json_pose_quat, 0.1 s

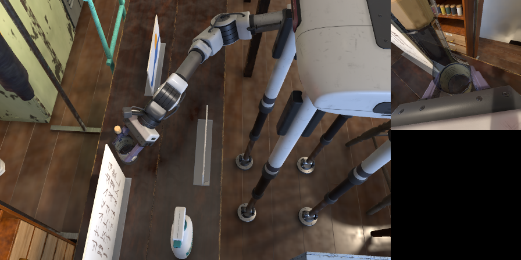R -180 644 74, -54 60 -59, 76 66 -1, 60. Camera -595 391 1048, 46 3 -89, 7 -100 0
{"arm": {"position": [-0.180, 0.644, 0.074], "rotation": [0.415, -0.373, -0.810, -0.182], "gripper": 0.060}}

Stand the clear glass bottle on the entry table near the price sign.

{"arm": {"position": [-0.173, 0.638, 0.091], "rotation": [0.414, -0.376, -0.808, -0.184], "gripper": 0.050}}
